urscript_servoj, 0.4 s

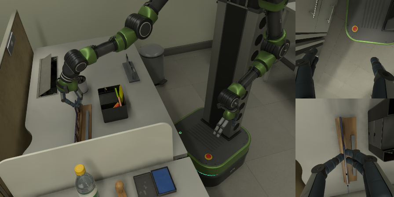R joints -4 51 40 -22 -60 -142, 787 -201 860, -6 3 -100, -88 47 6, 0, tips 0 -9 145, 12 9 146, -12 9 146. L joints 0 -35 103 0 -98 0, 168 221 606, 17 0 -98, -98 0 -17, 126, tips 0 75 145, 12 -74 147, -12 -74 147. Torso joints 588. Base. Camera 1031 745 1649, -44 -62 -65, -79 61 -5
servoj([-0.0718, 0.8870, 0.6952, -0.3762, -1.0550, -2.4800]) # right
rq_move(254) # right
set_thumb([0.000, -0.009, 0.145]) # right
set_index([0.012, 0.009, 0.146]) # right
set_middle([-0.012, 0.009, 0.146]) # right
servoj([-0.0009, -0.6148, 1.7978, -0.0012, -1.7049, -0.0014]) # left
rq_move(0) # left
set_thumb([0.000, 0.075, 0.145]) # left
set_index([0.012, -0.074, 0.147]) # left
set_middle([-0.012, -0.074, 0.147]) # left
set_torso([0.588])
set_base([0.000, 0.000, 0.0000])

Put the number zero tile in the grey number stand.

servoj([-0.0733, 0.7300, 1.1993, -0.3270, -1.3781, -2.6139]) # right
rq_move(255) # right
set_thumb([0.000, 0.001, 0.141]) # right
set_index([0.012, 0.001, 0.143]) # right
set_middle([-0.012, 0.000, 0.143]) # right
set_base([0.000, 0.000, 0.0002])
